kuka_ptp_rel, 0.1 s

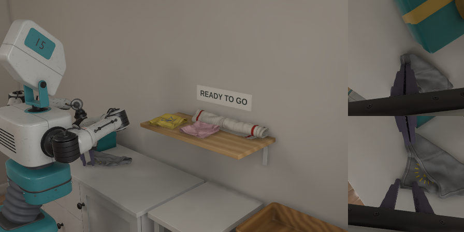R joints 94 -14 -107 84 -105 61 60, 400 209 57, 27 26 -93, 70 -71 1, 34. L joints 96 66 -103 101 -79 69 99, 472 295 91, 9 -26 -96, 91 -37 19, 2. Torso joints 305. Base. Camera -529 -1360 839, 68 68 -29, 71 -71 -1

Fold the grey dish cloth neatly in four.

R: PTP_REL {A1 0.10, A2 0.02, A3 0.10, A4 0.05, A5 0.08, A6 0.09, A7 -0.02}
R: GRIP(31.1)
L: GRIP(3.0)
